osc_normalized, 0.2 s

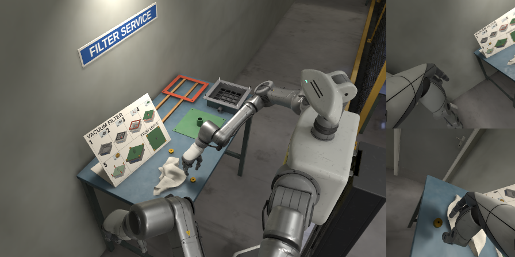R 544 -94 58, 0 0 -100, 47 88 0, 25, tips 14 22 134, 16 80 135, 7 47 80, -11 44 71. L 440 490 457, 0 0 -100, -100 0 0, 73, tips 9 10 133, 17 -112 134, 6 -47 80, -11 -44 72. Base. Camera 88 780 1250, 34 -65 -68, -89 -46 0

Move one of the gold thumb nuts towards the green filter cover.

[-0.045, 0.050, -0.064, 0.000, 0.000, 0.000, 0.52, 0.000, 0.000, 0.000, 0.000, 0.000, 0.000, 0.000, 0.000, 0.000, 0.000, 0.000, 0.000, 0.000, 0.000, 0.000, 0.000, 0.000, 0.000, -0.41, 0.000, 0.000, 0.000, 0.000, 0.000, 0.000, 0.000, 0.000, 0.000, 0.000, 0.000, 0.000, 0.000, 0.000, 0.000]
